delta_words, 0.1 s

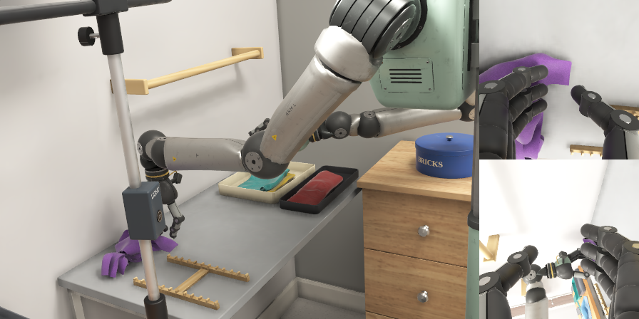R 12 425 1443, -97 19 15, 19 98 -4, 50, tips 0 -34 145, 23 33 147, 0 33 146, -23 33 147. L -249 580 1254, 0 100 1, 86 1 -51, 26, tips 0 23 145, 23 -21 147, 0 -21 146, -23 -21 146. Base. Camera 1393, -3 31 95, 100 9 0

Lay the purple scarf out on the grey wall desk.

R right 2 up 2 near 2 tipleft 1 open 1t500501500i500499500m500499500r500500500 L down 4 cw 2 close 1t500499501i500500500m500499500r500500500 B500500500
